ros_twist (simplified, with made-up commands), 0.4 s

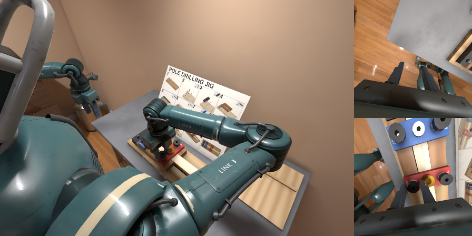R 350 -67 91, 1 0 -100, 96 -28 1, 35. L 364 305 143, -1 0 -100, 1 -100 0, 47. Base. Camera 35 -318 618, 65 37 -66, 48 -88 -2

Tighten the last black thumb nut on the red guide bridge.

right_twist: {linear: {x: 0.000, y: 0.000, z: 0.000}, angular: {x: 0.00, y: 0.00, z: 0.01}}
right_gripper: {position: 0.000}
left_twist: {linear: {x: 0.000, y: 0.000, z: 0.000}, angular: {x: 0.00, y: 0.00, z: 0.00}}
left_gripper: {position: 0.047}
cmd_vel: {linear: {x: 0.000, y: 0.000}, angular: {z: 0.000}}
